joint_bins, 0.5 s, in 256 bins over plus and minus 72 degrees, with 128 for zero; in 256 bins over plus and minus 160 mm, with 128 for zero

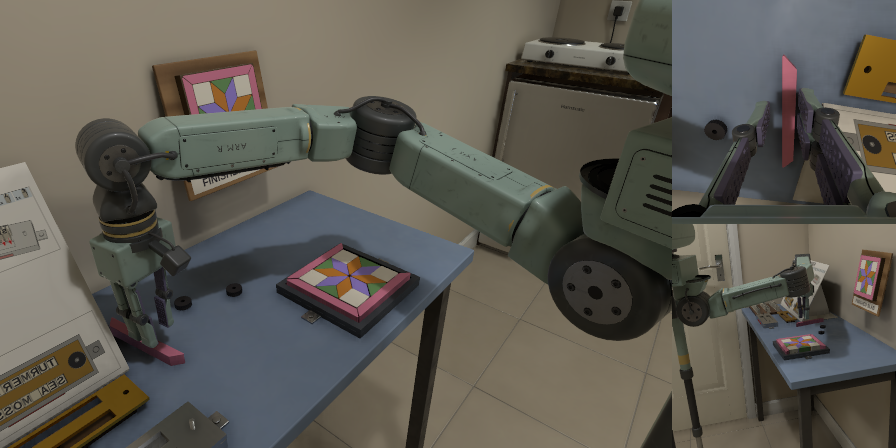R joints -2 100 -87 87 -80 94 -116, 618 402 54, 0 -1 -100, -43 90 -1, 27. Torso joints 548. Base. Camera 71 487 486, 71 -51 -48, -58 -82 2

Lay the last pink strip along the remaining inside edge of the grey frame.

127 127 127 128 127 127 128 58 128 128 128 128
